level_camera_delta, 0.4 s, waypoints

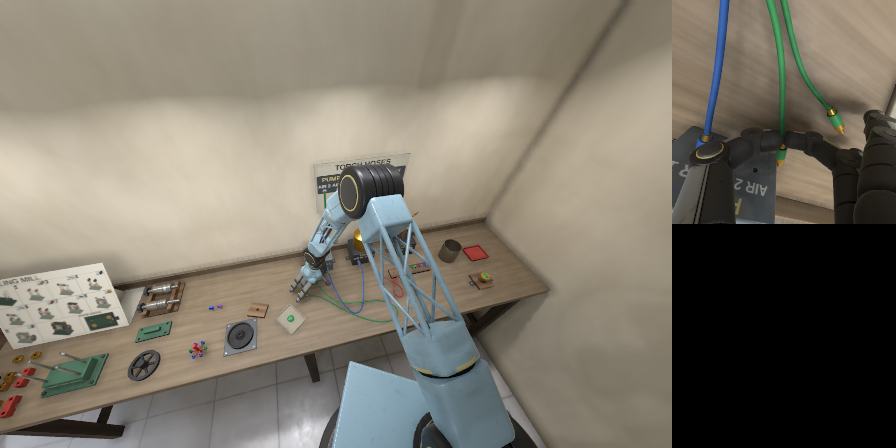R -111 987 582, -12 99 9, -76 -3 -65, 0, tips 0 -13 158, 30 109 169, 0 8 160, -30 104 172. Base. Head 15 45. Camera 1814, 0 71 71, 100 0 0

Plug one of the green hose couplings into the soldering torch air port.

R504488490499506504500t500504498i500493504m500492495r500497501 B500500500
